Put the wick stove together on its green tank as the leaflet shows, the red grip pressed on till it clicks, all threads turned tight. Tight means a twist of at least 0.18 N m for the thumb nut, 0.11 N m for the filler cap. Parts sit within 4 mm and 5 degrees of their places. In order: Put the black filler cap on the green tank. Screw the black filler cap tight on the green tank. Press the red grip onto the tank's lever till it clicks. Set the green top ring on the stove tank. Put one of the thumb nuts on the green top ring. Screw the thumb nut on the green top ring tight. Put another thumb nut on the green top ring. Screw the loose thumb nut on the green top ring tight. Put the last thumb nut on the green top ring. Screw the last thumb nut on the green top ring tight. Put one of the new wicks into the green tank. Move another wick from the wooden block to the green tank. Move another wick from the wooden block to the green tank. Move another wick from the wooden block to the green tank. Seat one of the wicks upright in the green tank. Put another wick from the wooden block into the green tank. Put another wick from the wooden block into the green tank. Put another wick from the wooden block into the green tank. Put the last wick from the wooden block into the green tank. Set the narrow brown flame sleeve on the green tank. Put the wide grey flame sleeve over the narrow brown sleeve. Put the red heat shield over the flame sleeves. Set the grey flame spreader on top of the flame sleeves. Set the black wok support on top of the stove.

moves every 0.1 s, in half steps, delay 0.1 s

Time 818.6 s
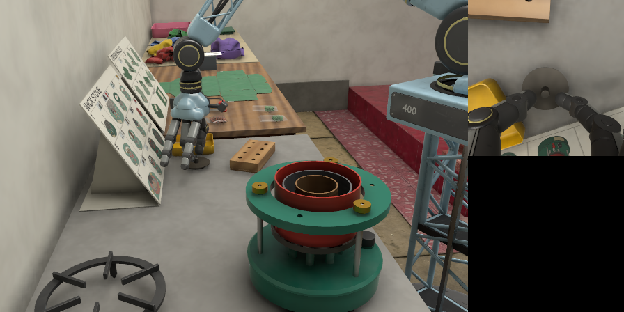C523 R468626557501600499465500406026t500474676i530624657m500523678r470624657e545469560

R500510500
R500512498
R500512498
R500512498
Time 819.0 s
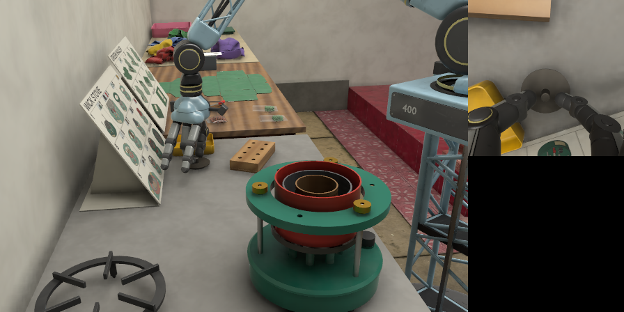C523 R468628557501600499465500406026t500474676i530624657m500523678r470624657e544471561

R500512500m500499500
R500500500t500504500m500496500
Rm500495500
Rt500504500m500495500
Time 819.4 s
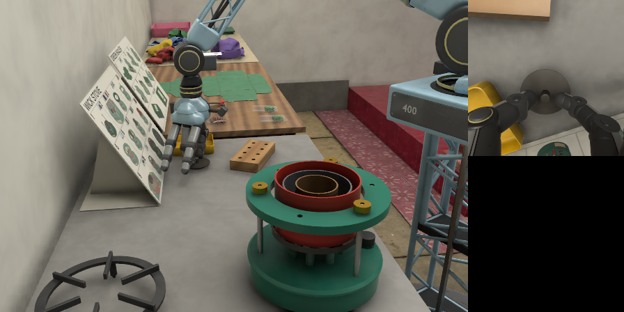C523 R467628557501600500465500406023t500476676i530624657m500522678r470624657e543471560

Rt500504500m500495500
Rt500504500m500495500
Rt500504500
Rt500501500m500498499
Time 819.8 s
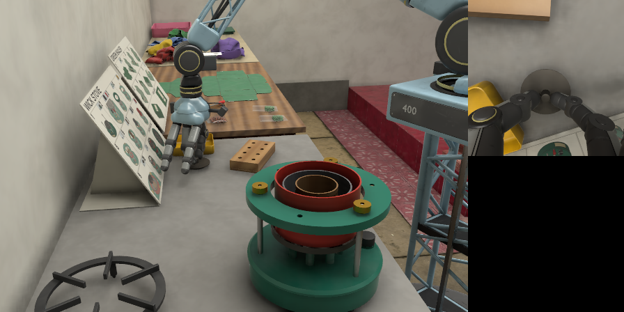C523 R468628557501600500465500406013t500480676i530624657m500516678r470624657e543471560

Rt500511496i500496503m500482492r500496504
Rt500520491i500493506m500468483r500493506
Rt500521490i500492506m500468483r500493506
Rt500520491i500492506m500470485r500492506
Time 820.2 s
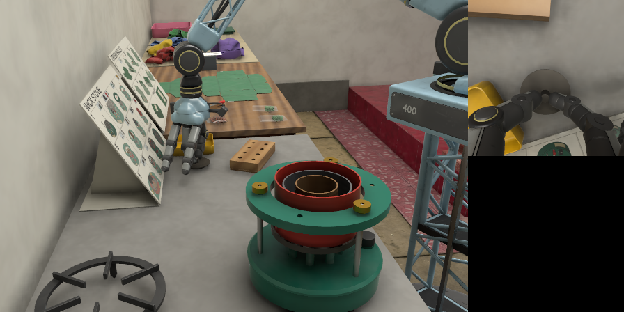C523 R468629557501600499465500406008t500482675i530620661m500513677r470620661e543471560

Rt500518492i500492506m500472486r500492506
Ri500492505m500473487r500492506
R500494500t500517493i500492505m500474488r500492505
R502476500i500492505m500475488r500492505
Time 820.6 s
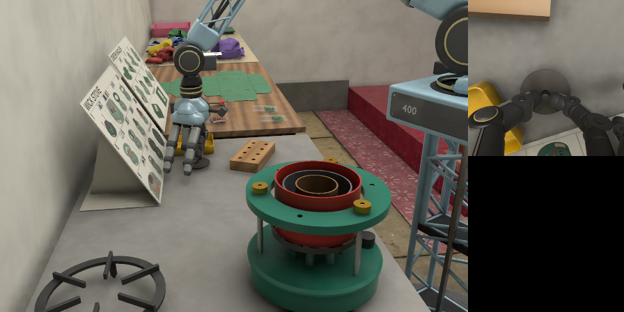C523 R468629557501600499465500406008t500482675i530610668m500513677r470611668e543471561

R502456496t500516493i500492505r500493504
R507434489i500492505m500476489r500492504
R510424479t500515494i500491504
R517420467500500498500m500477489r500494503
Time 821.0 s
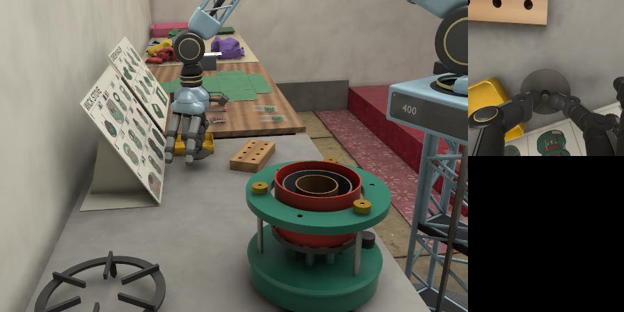C523 R468619555500600500465500406008t500482675i530600674m500513677r470601673e547466559

R524424454i500496502r500494503
R529432442
R535438433500498500500e537446465
R540446423
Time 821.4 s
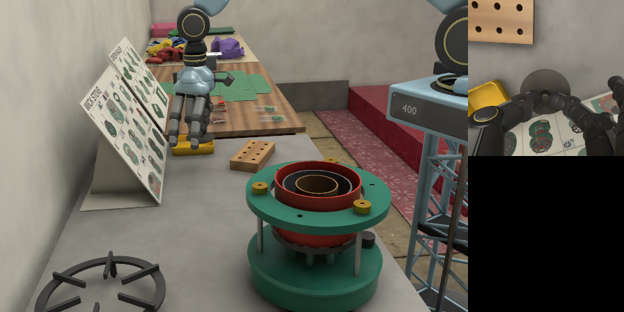C523 R473604545501600500465500406008t500482675i530595676m500513677r470595676e554453552

R545452413
R548456397t500514494i500499500m500478490
R555460388500498498500
R559464382
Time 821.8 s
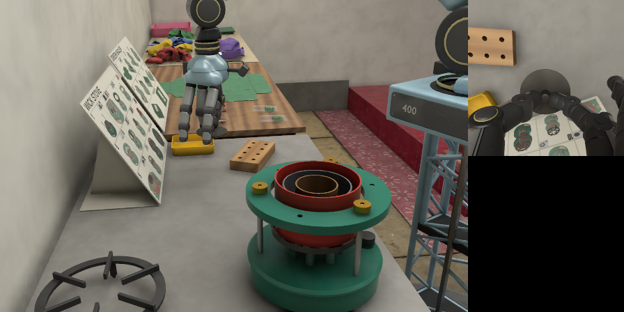C523 R483594526500600500466500406008t500482675i530594676m500513677r470595677e561442541

R562468378e531458438
R560468378498498498500
R560468378
R560468378
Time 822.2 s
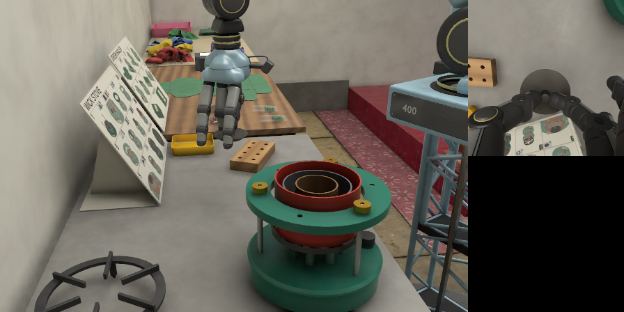C523 R495587502501600501467501406008t500482675i530594676m500513677r470595677e568432527

R562470378
R562470378500498498500
R560468378
R560468378498498500500e534478449
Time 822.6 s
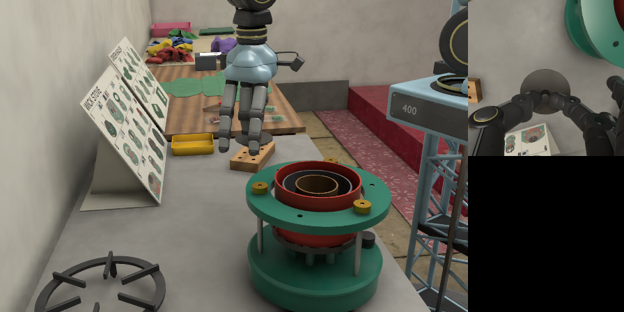C523 R508580477501600501468502405008t500482675i530594676m500513677r470595677e575425512

R559468380e532482454
R560468380498498498500e530486454
R558470378e524490454
R557474382498498498500e517492459
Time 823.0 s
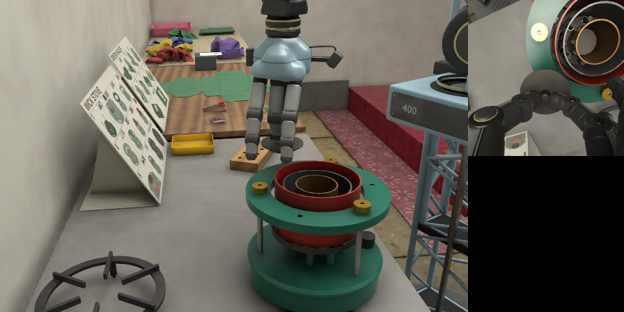C523 R520574453501600502469502405008t500482675i530594676m500513677r470595677e583420501

R552482394e505496466
R541504415
R527524440
R513540467
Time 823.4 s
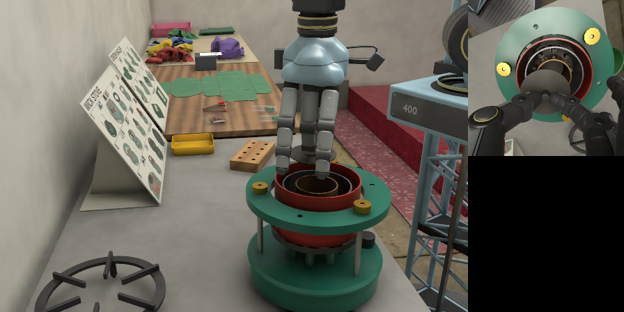C523 R530572433501600502469502405008t500482675i530594676m500514677r470595677e585419493

R505540486498498500500
R502524498
R500506500
hold
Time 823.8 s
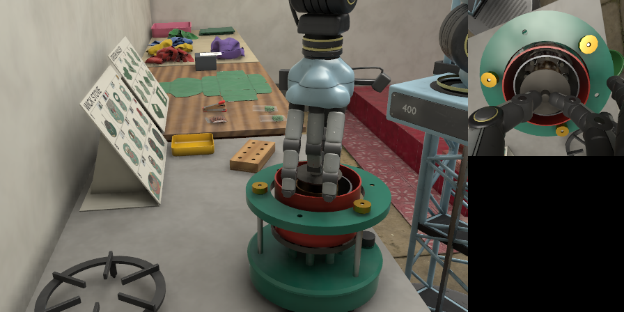C523 R532579430501600501470501405008t500482675i530594676m500513677r470595677e576422491

hold
hold
R498510500498500498500
R498518500496500498500
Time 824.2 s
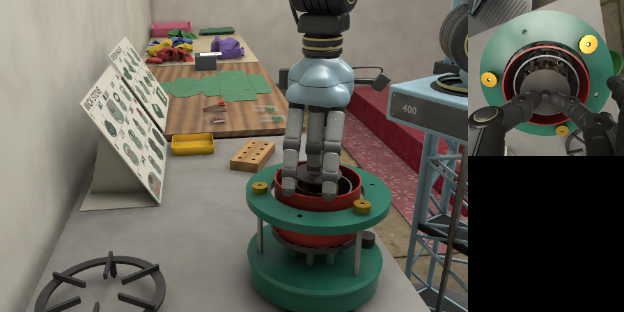C523 R532578430501600501470501405008t500482675i530594676m500513677r470595677e577422491

R498520502
R500514502
R500512500
R498510500
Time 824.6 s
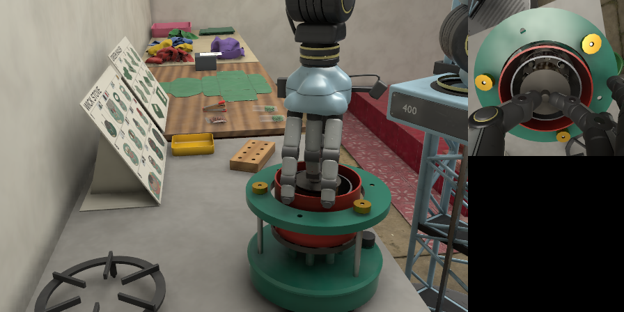C523 R531582430502600499470500405008t500482675i530594676m500513677r470595677e573424492

R500506500
hold
hold
hold
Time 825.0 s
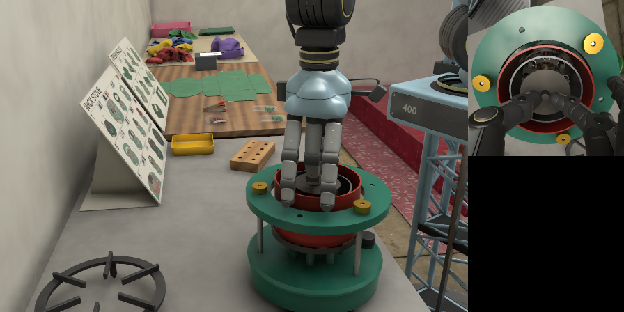C523 R531583430502600499470500405008t500482675i530594676m500514677r470595677e572424491

Rt500507497m500489495
R500498500t500499500m500499500
Rm500501500
hold
Rt500500499m500501500
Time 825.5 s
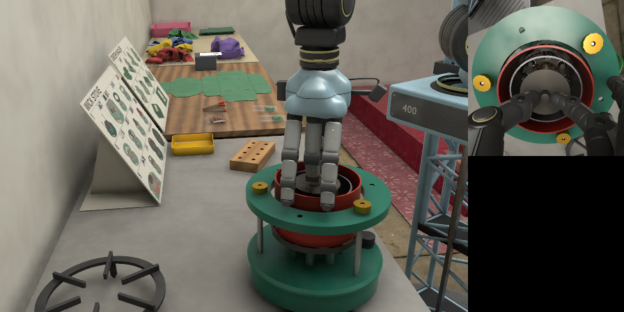C523 R531583430502600499470500405012t500480675i530594676m500515678r470595677e572424491

Rt500499500
Rt500498500m500502500
Rt500497500m500502499
R500498500t500498500m500501499
R500490500t500499500i500514493m500502500r500514493
R500480500i500520489m500502501r500517491
R494470500i500520488m500502501r500517490
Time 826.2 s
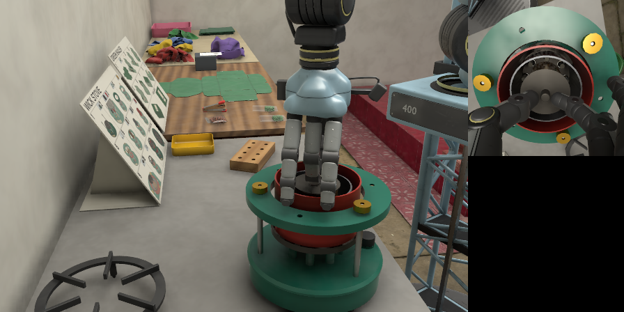C523 R531582430502600499470500405017t500478675i530597675m500518677r470597675e572424492

R488466499500502498500t500500501i500516489r500513491
R480472498i500512491m500501500r500511491
R478482498r500510491
R482492499i500504496r500507494
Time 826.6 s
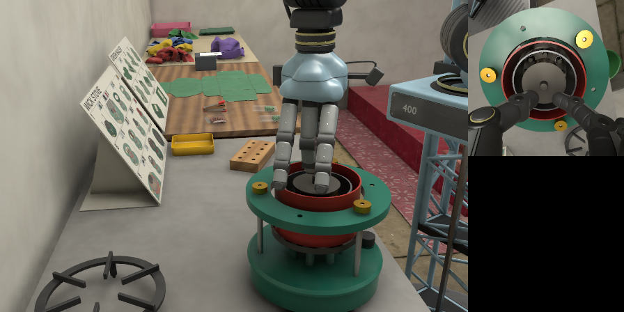C523 R529576430503600499469500405019t500478676i530620661m500519678r470617663e577422493

Rr500505496
R500500500500500502500
hold
hold
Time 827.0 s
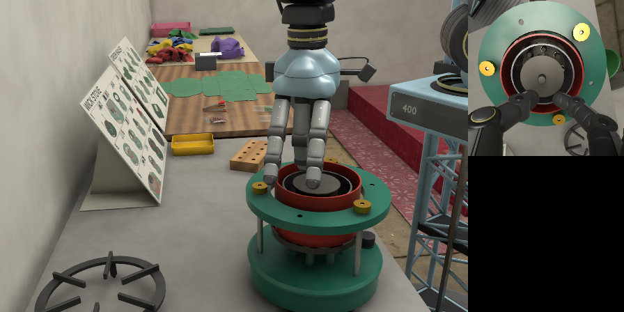C523 R527575430503600499469500405019t500478676i530624657m500520678r470625657e576423493

Rt500499500m500501500
Rt500490504i500496504m500510503r500495504
Rt500467508i500485512m500532507r500485512
Rt500444503i500474517m500547504r500474517
Rt500444497i500473516m500558496r500472516
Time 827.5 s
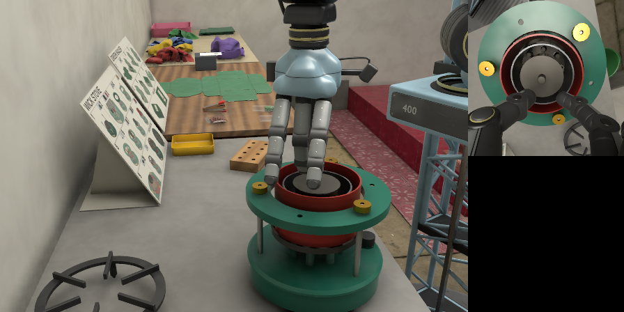C523 R527575430502600499469500405041t500468680i530620661m500531682r470620661e576422493

Rt500456492i500480510r500479510
Rt500476494m500524494
Rt500488496r500496502
Ri500498501
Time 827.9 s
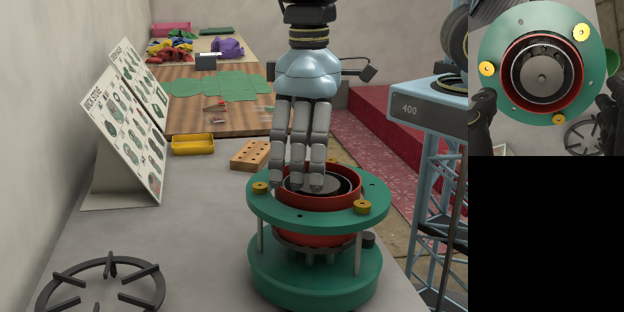C523 R527575430502600499469500405153t500412678i530593677m500587679r470592677e576422493

R496500500t500500499i500497501m500498500r500497501
R480502498498502500500t500504499i500493500m500494500r500493500
R458506497t500507499i500491500m500491500r500490500e461518513
R426512494498504500500t500509500i500490500m500490500r500490500
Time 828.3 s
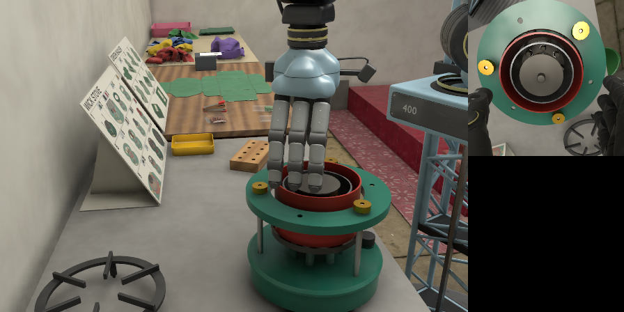C523 R525575429502600499469499405153t500410676i530588678m500587678r470587678e575423493

R402516490496504502500t500510500i500490500m500490500r500490500
R385518487496506502500t500510500i500490500m500490500r500490500
R377518488496506504500t500508500i500489500m500490500r500489500
R370520490496506504500t500506500i500489500m500489500r500489500
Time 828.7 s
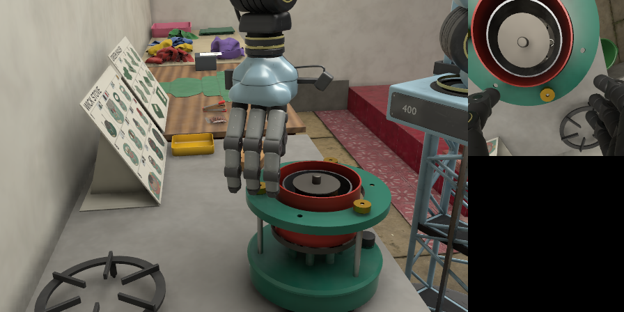C523 R507578428502600496466497406129t500422676i530574678m500574678r470574678e560430496

R370522490496506504500t500506500i500489500m500489500r500489500e417558504
R374526490496506504500t500507500i500489500m500489500r500489500e420560502
R379530488t500508499i500489500m500490500r500490500e424562498
R390536489498504506500t500509499i500495500m500495500r500496500e432560493
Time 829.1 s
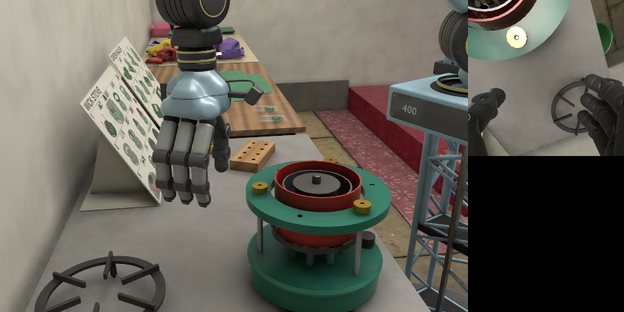C523 R481583425501600494462495408108t500429677i530561678m500560678r470560678e543442496

R402540490498506506500t500510500i500496500m500496500r500496500
R416546493t500510500
R428550494498504504500t500502500i500497500m500497500r500497500
R442558493t500511500i500491500m500492500r500492500
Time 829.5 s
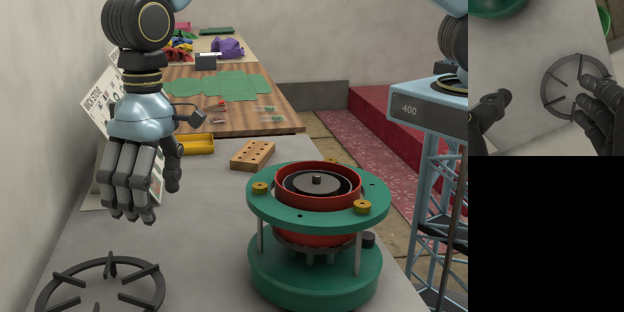C523 R460591424500600493459493409092t500439676i530555678m500554678r470554678e529455495

R452562494498502504500t500501500i500499500m500499500r500500499
R464570495498502504500t500503500m500502500r500502500
R476576498i500504500
R486568499
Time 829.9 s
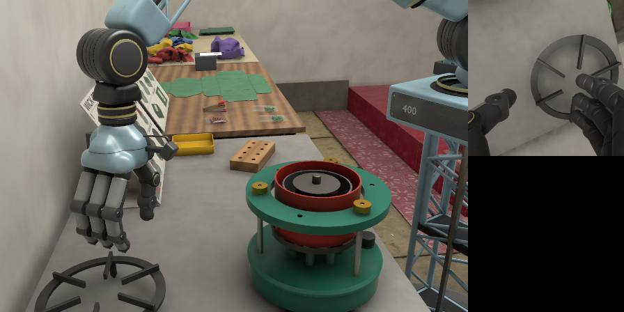C523 R450604423499600492458492410084t500444676i530551678m500551678r470552678e520466492

R496554500
R500528498e490516501
hold
hold
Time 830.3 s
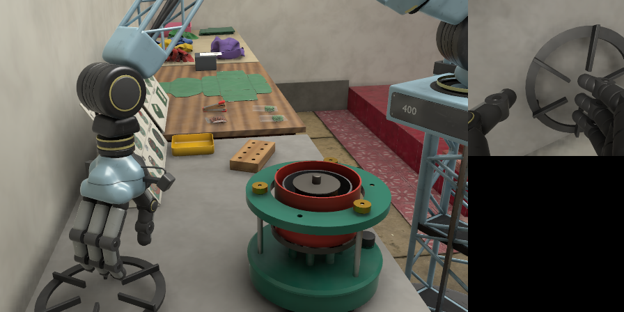C523 R448616422498600491458491410086t500444676i530553678m500553678r470554678e516473490

hold
R500500498
hold
R500506500
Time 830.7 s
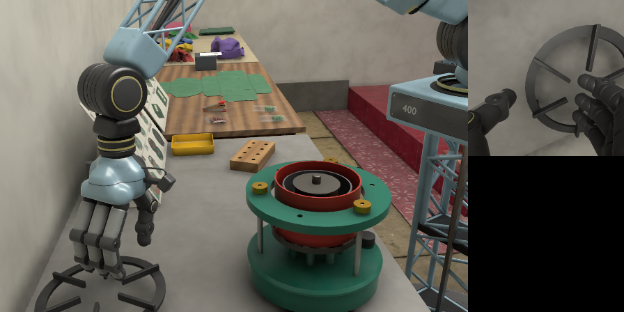C523 R448616423497600491458491410086t500444676i530553678m500553678r470554678e516473491

R502518498
R502528498
R502530500
R500524502t500503500i500497500m500497500r500497500
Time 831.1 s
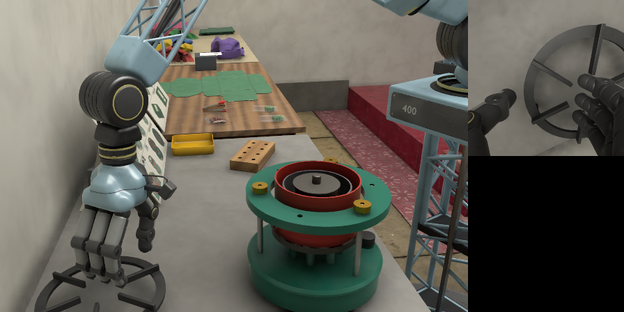C523 R449620422498600491458491410086t500444676i530553678m500553678r470554678e515475490

R500520502t500507500i500493500m500493500r500493500
R500514500t500510500i500490500m500490500r500490500
Rt500511500i500489500m500489500r500489500
Rt500512500i500488500m500488500r500489500
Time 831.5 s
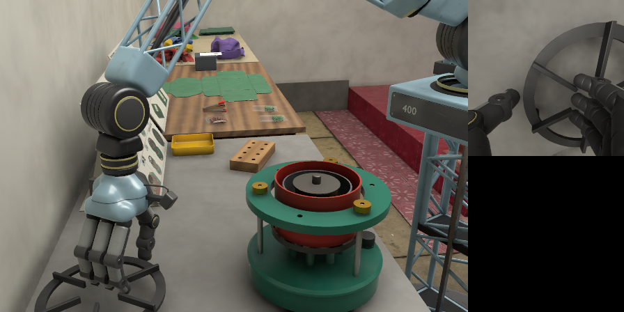C523 R449624422498600491458491410072t500451676i530546678m500546678r470546678e513477489

Rt500512500i500488500m500488500r500488500
Rt500505499i500498500m500499500r500498500
Rt500517496i500492498m500496498r500493498
Rt500529491i500486496m500491497r500487496
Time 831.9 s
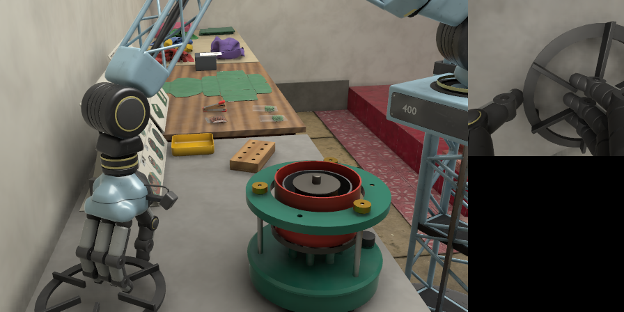C523 R449623422497600491458491410058t500456677i530542679m500537678r470541679e513477489

Rt500532490i500483496m500488497r500484496
Rt500532490i500478496m500488498r500479496
Ri500476496r500477496
Ri500476495
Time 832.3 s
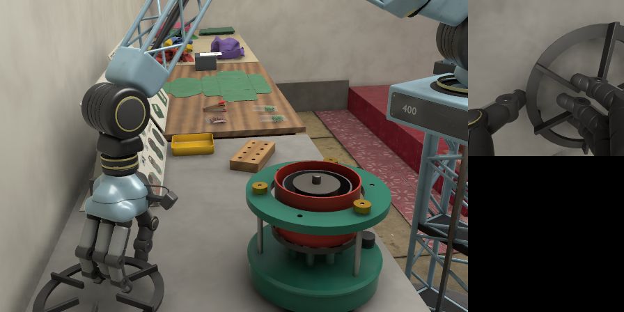C523 R449624422497600491458491410040t500461675i530543678m500524675r470542678e513477489

R500492500
R500478500
R500458500
R502440500
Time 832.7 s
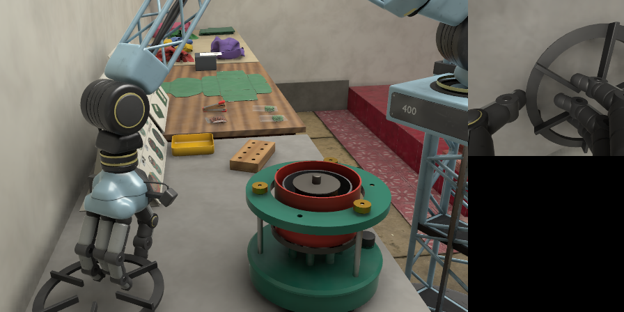C523 R449621423498600492458491410038t500461675i530543678m500522675r470542678e514476489

R504428500
R508422503500498500500
R514420503
R518422505498496500500t500531491i500478496r500478496e532456525
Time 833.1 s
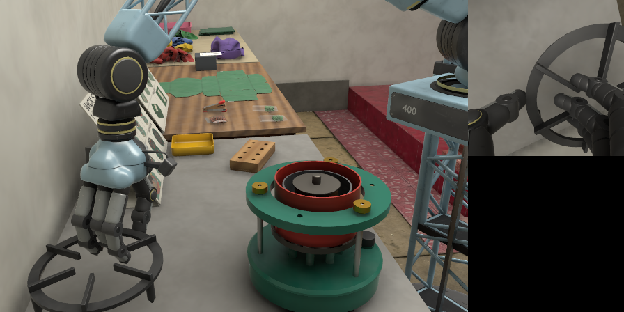C523 R450607423497600492458492409038t500461675i530543678m500522675r470542679e519468491

R521426508498496500500e534458529
R527432510498494500500
R531436508498494500500
R537438511498494500500
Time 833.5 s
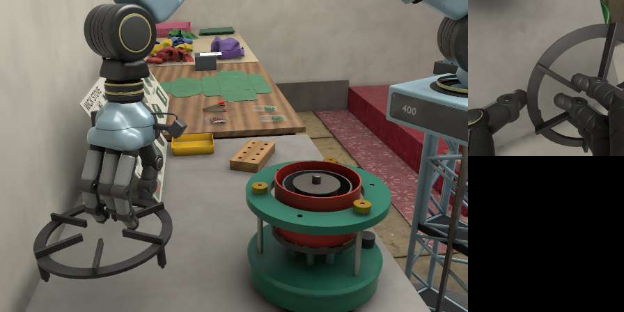C523 R454592424497600491462491408036t500462675i530544679m500522675r470544679e526459495

R539444515498492500500
R545450516498492500500
R547456516500492500500
R551458516500490500500
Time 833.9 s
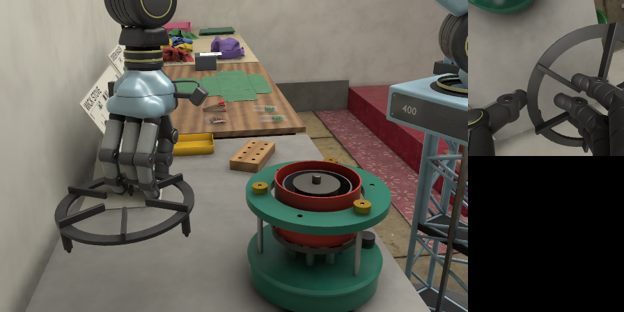C523 R463581427498600491466490406036t500462675i530544679m500522675r470544679e535449499

R555462518498490498500
R561466519498490498500e544466531
R565472521498488498500e546466530
R569476521498486500500e552464526
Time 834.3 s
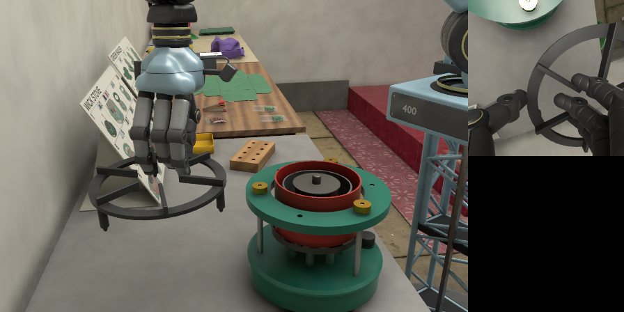C523 R475574431498600491474491404036t500462675i530544679m500522675r470544679e545441503

R574478524498486500500
R584482527498484498500
R590484529498484498500
R596484532498482498500
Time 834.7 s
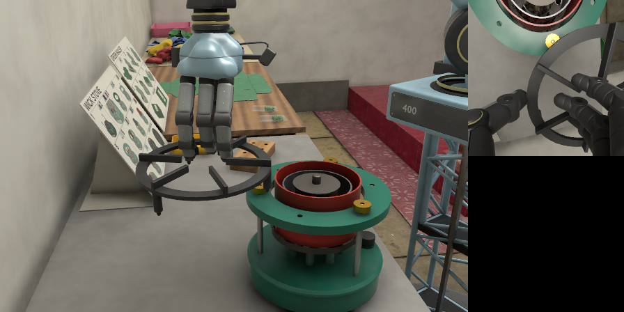C523 R491570436499599490484490402036t500462675i530544679m500522675r470544679e557433507

R598484532498482500500
R596486532498482498500e583466517
R590488531498484498500e579470514
R582490528498484498500
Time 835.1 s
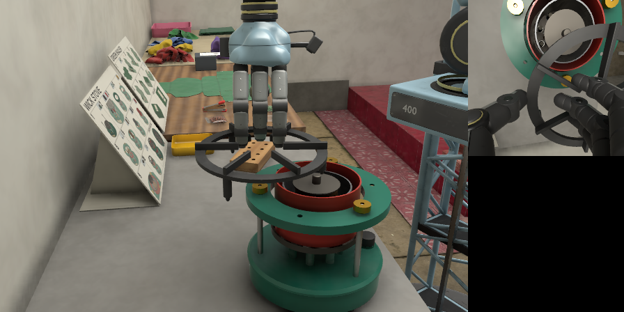C523 R510567442500599489497489401036t500462675i530544679m500522675r470544679e574425510

R576494526498486498500e577472484
R569504521498488498500e566478473
R555516518498490498500e542486481
R537530513498492498500e504500500
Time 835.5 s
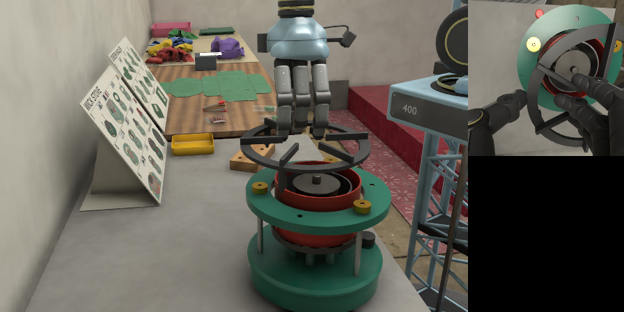C523 R526567447501599489507489401036t500462675i530544679m500522675r470544679e590419507

R521540508
R510542503
R504534502
R500518500
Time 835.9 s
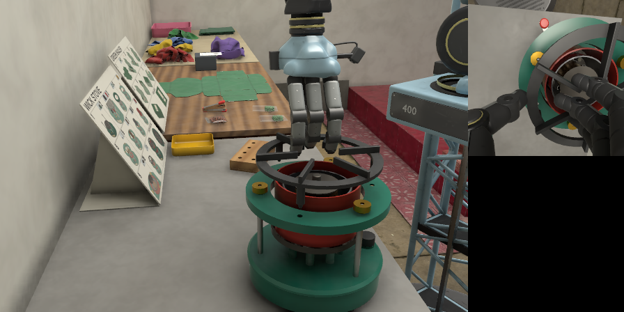C523 R530575449502599489509489401036t500462675i530544679m500522675r470544679e588420507

hold
hold
hold
R500500502
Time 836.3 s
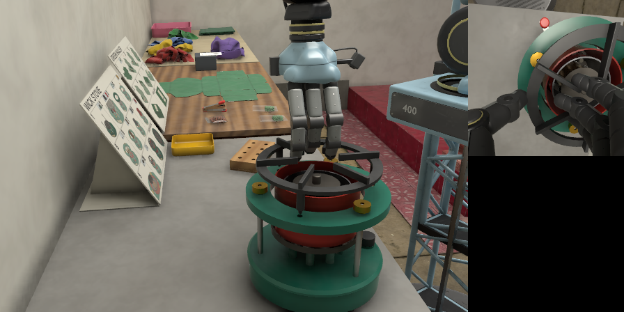C523 R530576449503599489509489401036t500462675i530544679m500522675r470544679e585421508

R500504502496500500500
R502508502494502502500
R502510502
R502510502496500500500
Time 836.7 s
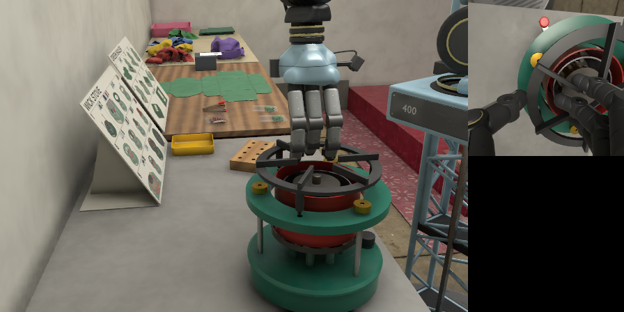C523 R530578449502599487508487401036t500462675i530544679m500522675r470544679e585421509

R500510500
R498510502
R500508500
R500508500
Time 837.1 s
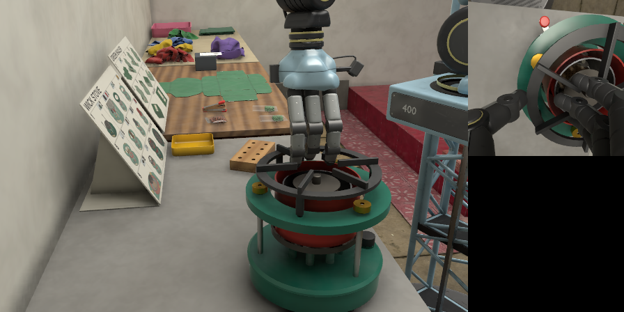C523 R530580449502599486508486401036t500462675i530544679m500522675r470544679e582422510

hold
R500498500
hold
hold
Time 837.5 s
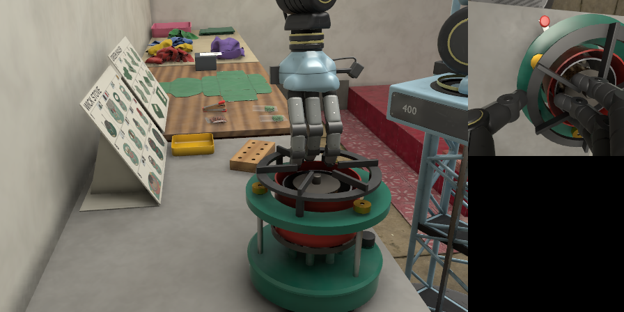C523 R530581449502599486509486401036t500463675i530544679m500522675r470544679e581422510

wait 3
R500498500r500477495
R500498500500500500500t500522493i500482496m500505501r500482496
Rt500504499i500494499m500517503r500494499
Rt500488501i500504499m500527503r500505499
Rt500484501i500506499m500524502r500507499
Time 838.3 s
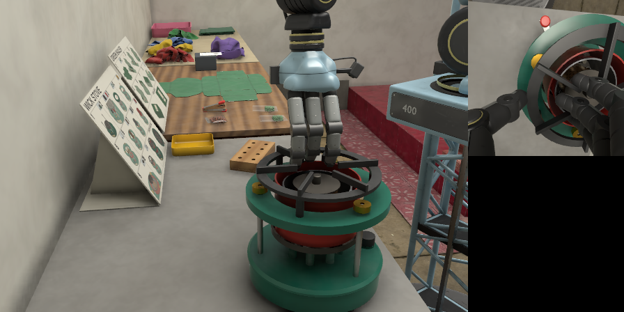C523 R530581449502599487509487401042t500462675i530545679m500527676r470544679e581422509

Rt500484500i500507499r500508499
Rt500491500i500506499r500506499
Rt500497500i500502500r500502500
R500498500
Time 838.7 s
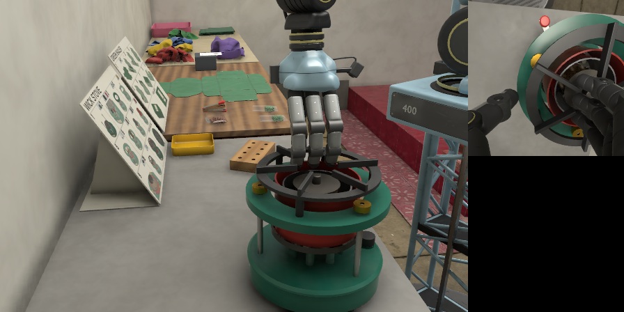C523 R530580449502599486509486401079t500448676i530551678m500550678r470551678e582422510

R502488500i500499500r500499500
R500474500t500498500i500501500m500503500r500501500
R500456500t500495500i500505500m500506500r500505500
R500444500t500491500i500508500m500509500r500508500
